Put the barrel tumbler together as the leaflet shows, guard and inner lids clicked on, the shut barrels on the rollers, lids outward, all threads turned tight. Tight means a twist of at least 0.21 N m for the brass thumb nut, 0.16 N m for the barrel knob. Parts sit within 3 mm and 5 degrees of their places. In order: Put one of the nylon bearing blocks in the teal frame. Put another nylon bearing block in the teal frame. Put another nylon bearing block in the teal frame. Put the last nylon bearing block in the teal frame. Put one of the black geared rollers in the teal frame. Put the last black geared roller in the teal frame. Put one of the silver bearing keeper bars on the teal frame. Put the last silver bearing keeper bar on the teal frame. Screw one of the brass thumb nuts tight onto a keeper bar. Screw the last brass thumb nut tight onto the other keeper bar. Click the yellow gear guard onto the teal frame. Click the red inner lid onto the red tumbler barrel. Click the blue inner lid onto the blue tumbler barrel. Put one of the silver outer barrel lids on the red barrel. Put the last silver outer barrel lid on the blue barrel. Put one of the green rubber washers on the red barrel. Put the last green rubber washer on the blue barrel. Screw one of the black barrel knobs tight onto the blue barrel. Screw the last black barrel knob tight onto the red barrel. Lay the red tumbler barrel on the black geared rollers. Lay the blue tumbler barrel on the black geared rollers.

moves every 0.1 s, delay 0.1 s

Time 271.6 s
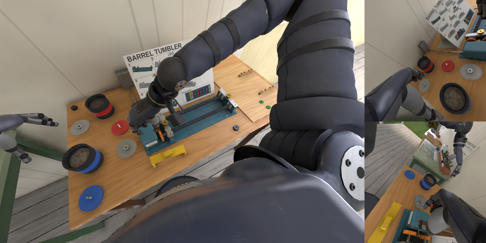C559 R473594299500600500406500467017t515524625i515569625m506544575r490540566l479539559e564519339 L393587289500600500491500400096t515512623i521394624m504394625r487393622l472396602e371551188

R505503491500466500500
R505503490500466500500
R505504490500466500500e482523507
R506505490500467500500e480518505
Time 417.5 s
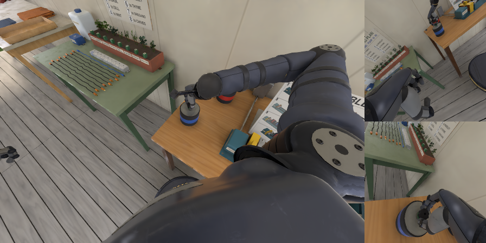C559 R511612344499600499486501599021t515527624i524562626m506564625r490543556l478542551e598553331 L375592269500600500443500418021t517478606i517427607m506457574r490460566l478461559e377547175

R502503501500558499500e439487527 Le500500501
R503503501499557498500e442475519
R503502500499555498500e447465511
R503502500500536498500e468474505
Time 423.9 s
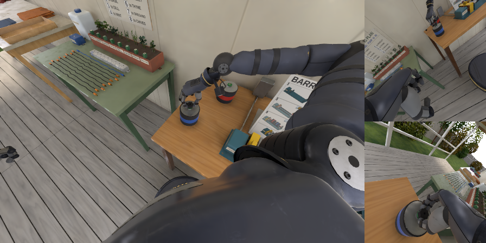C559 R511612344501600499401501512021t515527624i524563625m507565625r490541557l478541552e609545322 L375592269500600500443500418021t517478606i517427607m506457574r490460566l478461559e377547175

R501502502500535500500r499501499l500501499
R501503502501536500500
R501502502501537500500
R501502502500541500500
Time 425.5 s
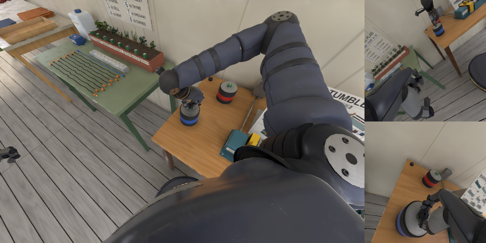C559 R512612344499600501581500559021t514527624i524562625m507564625r490542556l478542551e565539344 L375593269500600500443500418021t517478606i517427607m506457574r490460566l478461559e377546175

R502502501
Rt501512497i499495498m500495498e500496500
Rt500501500i500499500m501500500r500499500
Rt500499500i500502500m501502500e497493499
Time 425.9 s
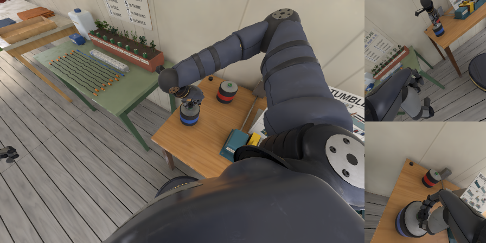C559 R512612344500600500581500558022t514526624i524562625m506564625r490543556l478542551e565539344 L375592269500600500443500418021t517478606i517427607m506457574r490460566l478461559e377547175

R501502500500499500500t500498500i500503500m500503500e497490499
R501501500500488500500t500497500i500504500m500504500e502490498
R501500501500467500500t500494500i500509500m500508500r500500502l500499501
R501500500500450500500t501492500i500509500m500508500r500500504l500499503
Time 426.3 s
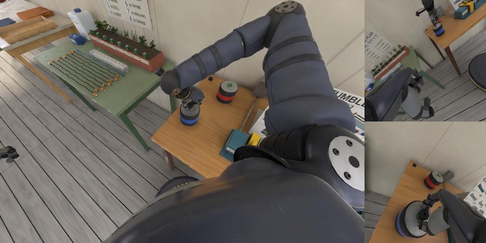C559 R512613344500600500572500569030t514522625i524566625m507568625r490542556l478542551e564535343 L375592269500600500443500418021t517478606i517427607m506457574r490460566l478461559e377547174

R500500499500444500500t501496500r500499503l501498505
R500499500500443500500t501500500r500499506l501497504
R500499500500443501500t500502500l501499504e562503473
R500499500500445501500i499501500r500500504l500499504
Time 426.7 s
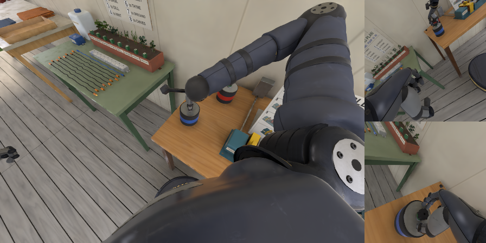C559 R512613344501600499497501600042t515518625i524574625m507575625r490541562l478539556e582535338 L375592269500600500443500418021t517478606i517427607m506457574r490460566l478461559e377547174

R500499499500448501500r500500502l500500502
R500500499500452501500r500500502l500500502e539506471
R499500500500459501500
R499499501500465501500
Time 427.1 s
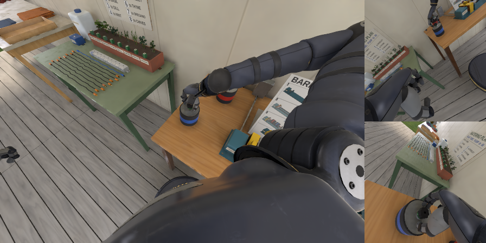C559 R512613344501600499430501571041t515519625i523575625m507575625r490541565l478539559e603537325 L375592269500600500443500418021t517478606i517427607m506457574r490460566l478461559e377546174

R499499501500468501500
R500499501500470501500
R500499501500471501500e501502499
R500499501500471501500e500512502
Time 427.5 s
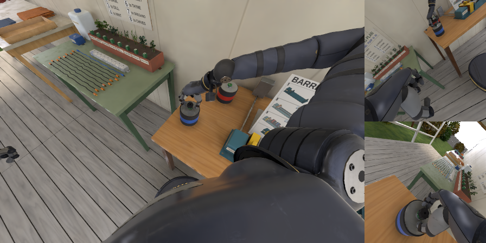C559 R512612344501600500405501531041t515519625i523575625m507575625r490541566l478539560e607535322 L375592269500600500443500418021t517478606i517427607m506457574r490460566l478461559e377546174

R500500500500471501500e500517504
R500500500500469500500e496518507
R500501499500464500500e489519512
R500500499500459500500
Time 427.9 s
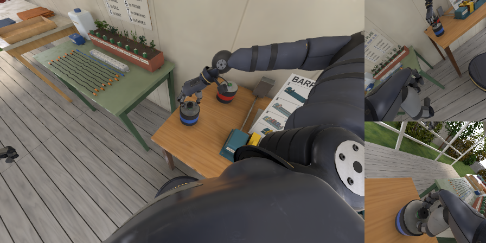C559 R511612344501600500401501485041t515519625i523575625m507575625r490541566l478539560e606541323 L375592269500600500443500418021t517478606i517427607m506457574r490460566l478461559e377546174

R500500500500453500500
R500500500500447500500
R500500499500444500500
R500500499500443500500e454500525
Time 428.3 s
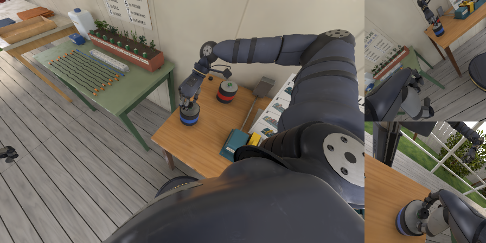C559 R512612344500600500437500422041t515519625i523575625m507575625r490541566l478539560e596545332 L375592269500600500443500418021t517478606i517427607m506457574r490460566l478461559e377547174

R500500500500443500500
R500500500500444499500e455494517
R501501500500460499500
R501500501501483499500e486495504
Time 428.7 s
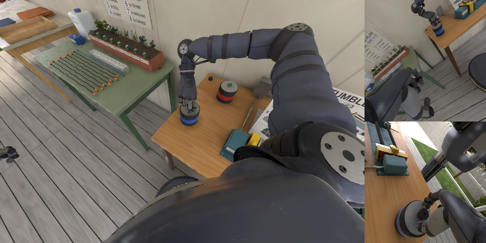C559 R511612343499600499514499401041t515519625i523575625m507575625r490541566l478539560e577545341 L375592269500600500443500418021t517478606i517427607m506457574r490460566l478461559e377546174

hold
hold
hold
hold
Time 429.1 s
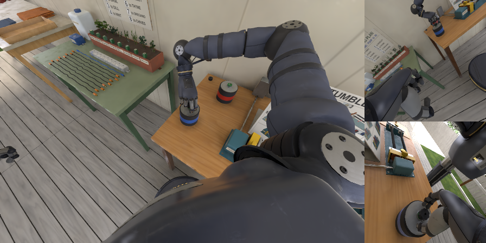C559 R512612344500600500521500402041t515519625i523575625m507575625r490541566l478539560e573544342 L375592269500600500443500418021t517478606i517427607m506457574r490460566l478461559e377547174

R499500500
R499500500
hold
hold
R500499500t500502500i500499500m499498500
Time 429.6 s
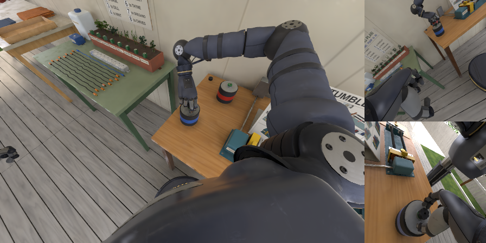C559 R512612344500600500521500402041t515519625i523575625m507575625r490541566l478539560e573544342 L375592269500600500443500418021t517478606i517427607m506457574r490460566l478461559e377547174

R500498500t500506500i500496500m499495500
R500497500m500495500
R500497500500501500500t500505500i500496500m500495500
Rt500505500i500496500m500495500
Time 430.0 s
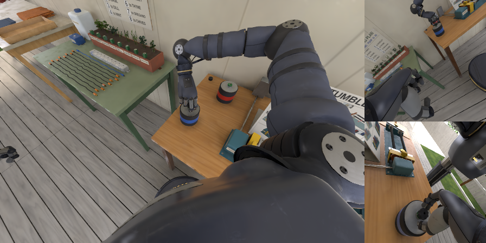C559 R512612344500600500521500402032t515524625i523571625m506570625r490541566l478539560e573544342 L375592269500600500443500418021t517478606i517427607m506457574r490460566l478461559e377547174

R501500500t500505500i500496500m500495500
R501501500t500505500i500496500m500495500
R500502500t500500499i500496500m500499499
R500503500i500496500m500500499
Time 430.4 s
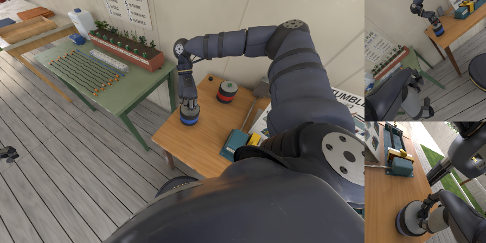C559 R512611344500600500520500402025t515527625i523567625m506566626r490541566l478539560e574544342 L375592269500600500443500418021t517478606i517427607m506457574r490460566l478461559e377547174

R500503500500504500500t500505499i500499500m500497499
R500503500500524500500t501514497i500497499m500493498r500500498l501500498e516499495
R500502500500546500500t502521495i499494498m500490497r500500497
R501501500500555500500t502522493i499491497m500490496l501500497
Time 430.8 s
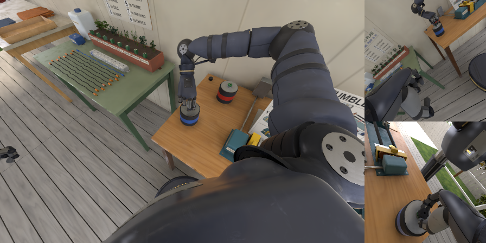C559 R512612344500600501495501400023t515528624i524566625m506565625r490541565l479539559e577544341 L375592269500600500443500418021t517478606i517427607m506457574r490460566l478461559e378547174

R501501500500557501500t502521494r500500497e546501478
R500501500500557501500t503520494r500500497l501500497
R499501500500556500500
R499501500500551501500r500500497l500500498
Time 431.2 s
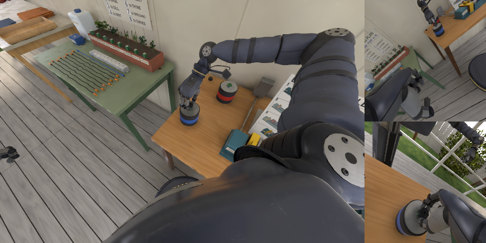C559 R511613344501600500422501438021t515529624i524565625m507565625r490540561l479539555e595545333 L375592269500600500443500418021t517478606i517427607m506457574r490460566l478461559e377547174

R499501500500544501500m499490497l500500498
R499501500500540501500
R499501501500537501500r500501498l500501498e513494487
R499501500500535500500e509498491
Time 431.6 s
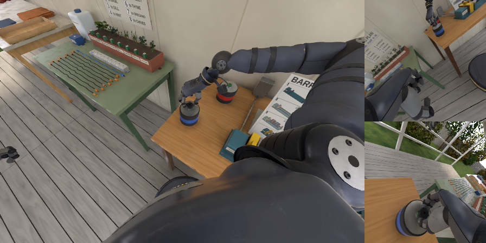C559 R511613344500600500400500499021t515528624i524565625m506564625r490540559l479539553e607545323 L375592269500600500443500418021t517478606i517427607m506457574r490460566l478461559e377547175

R499501500500533500500
R499501501500534500500m500491497r500501499l500501499
R499501501500535500500
R499501501501536500500
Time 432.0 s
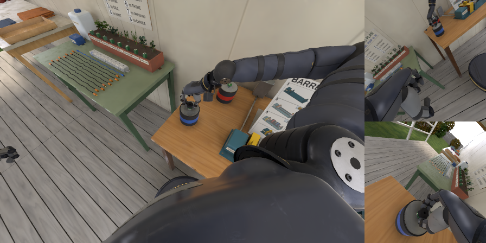C559 R511612344500600499412501548021t515528624i524565625m506565625r490542557l478541552e610545320 L375592269500600500443500418021t517478606i517427607m506457574r490460566l478461559e377547174

R499501502501539499500t504521494r499501499l500501499
R499501502501544499500
R499501502501548499500
R499501502500552500500
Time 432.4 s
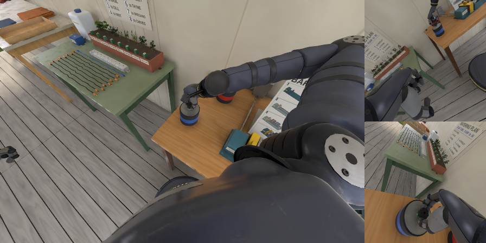C559 R512612344500600499457501590021t515528624i524565625m506564625r490543556l478542551e604546327 L375592269500600500443500418021t517478606i517427607m506457574r490460566l478461559e377547175

R500501503500556499500e442502534
R500501503501557498500
R499501502501557498500e439491523
R500502501500557499500e442471515
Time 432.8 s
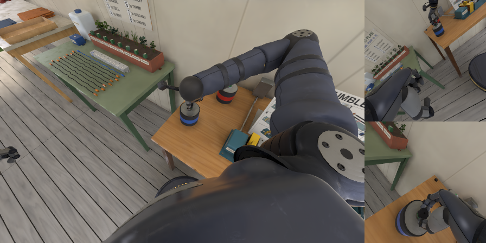C559 R512613344499600499537501593021t515528625i524565625m506564625r490543556l478542551e582548340 L375593269500600500443500418021t517478606i517427607m506457574r490460566l478461559e377547175

R501501502500551498500e454470508
R501500502500529498500
R501500502500509499500
hold
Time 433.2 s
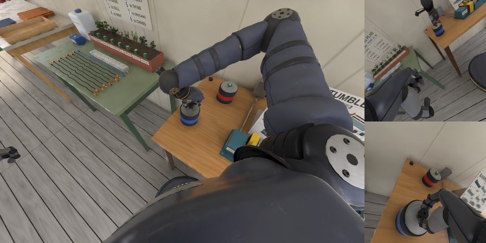C559 R512613344499600500582501558021t515528625i524565625m506564625r490543556l478542551e565539344 L375593269500600500443500418021t517478606i517427607m506457574r490460566l478461559e378547175

R501501502
Rt503514496i499495499m500495498
Rt500503500i500499500m500499500
Rt500499500i500501500m500501500
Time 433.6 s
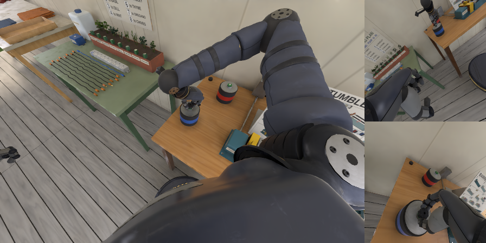C559 R512613344499600499582501557022t515528625i524565625m506565625r490543556l478542551e564539344 L375593269500600500443500418021t517478606i517427607m506457574r490460566l478461559e377547175

Rt500498500i500502500m500502500
R501501502500492499500t500497500i500504500m500504500
R500501502500471499500t501496500i500506500m500506500r500500501l500500501e512492496
R500500501500452500500t501493499i500507500m500508500r500500503l500498504
